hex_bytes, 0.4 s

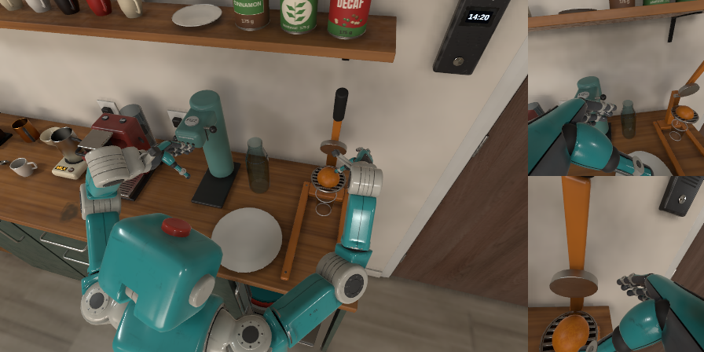R 178 579 516, -35 75 56, 75 -14 65, 63, tips 10 -11 80, 14 72 80, 3 73 81, -9 73 78, -19 72 65. L -188 471 436, 73 68 5, 5 2 -100, 63, tips 10 8 81, 14 -69 82, 3 -70 83, -8 -70 80, -19 -69 68. Camera 1749, -5 77 64, 100 6 0

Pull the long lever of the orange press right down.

A12809545749B8276E000800800800800800800800800800800800800800800800800800800800800800000800800800800800800800800800800800800800800800
